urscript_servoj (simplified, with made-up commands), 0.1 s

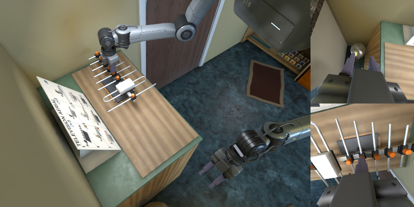R joints 17 5 16 74 -10 -92 -20, 517 -377 154, 0 0 -100, 22 -98 0, 0. L joints -34 18 -2 123 4 -51 23, 371 317 207, 63 11 -77, 17 -99 0, 44. Torso joints 653. Base. Camera 642 371 967, -25 -48 -84, -91 42 4
right: servoj([0.3002, 0.0848, 0.2877, 1.2907, -0.1726, -1.6031, -0.3455])
right: rq_move(255)
left: servoj([-0.5976, 0.3191, -0.0265, 2.1538, 0.0657, -0.8850, 0.3940])
left: rq_move(137)
set_torso([0.653])
set_base([0.000, 0.000, 0.0000])

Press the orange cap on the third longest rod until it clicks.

right: servoj([0.2670, 0.0660, 0.3196, 1.4247, -0.1863, -1.6991, -0.3592])
left: servoj([-0.5997, 0.3194, -0.0259, 2.1539, 0.0655, -0.8836, 0.3943])
